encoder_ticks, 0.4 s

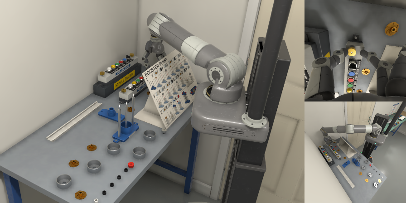R joints 35 78 -56 57 37 82 89, 445 -616 939, 2 -1 -100, -97 26 -2, 33, tips 0 -32 177, 30 123 158, 0 24 178, -30 122 159. Torso joints 893. Base. Camera 140 1292 1903, 13 -84 -53, -98 -19 6
2447,2938,1416,2693,2473,2978,3058,33,0,-32,177,30,123,158,0,24,178,-30,122,159,893,0,0,2048

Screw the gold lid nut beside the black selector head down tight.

2482,2965,1413,2614,2455,3006,3083,25,0,-22,174,30,125,157,0,24,178,-30,125,156,893,0,0,2047
